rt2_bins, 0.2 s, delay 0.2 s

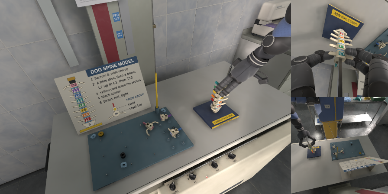R 590 -335 167, 38 11 -92, -28 96 0, 28, tips 0 -26 159, 15 24 159, -15 25 160. Base. Camera 264 183 616, 69 -27 -67, -44 -89 -9

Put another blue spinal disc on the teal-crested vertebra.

0 128 128 128 128 128 128 198 128 129 127 128 128 128 128 128 128 128 128 128
